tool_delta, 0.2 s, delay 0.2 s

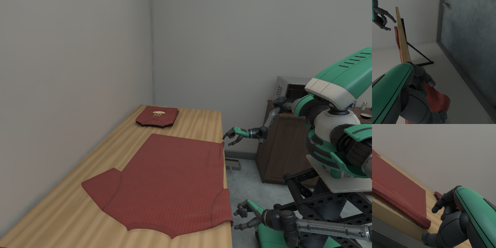R 281 602 1078, -67 73 9, -73 -68 10, 25, tips 15 18 125, 15 73 125, 6 44 74, -10 40 66, -22 39 60. L 241 690 577, -77 63 11, -17 -3 -98, 33, tips 15 -14 124, 15 -80 125, 6 -44 74, -10 -40 66, -22 -39 60. Base. Camera 1434, 2 42 91, 100 -4 0

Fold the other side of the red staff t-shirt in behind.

R498493504491501500480t501518496i502482496m500500497r500500497l501500497 L501499505500499500501t500500500i500501501m500500500r500501500l500500500 B500500500
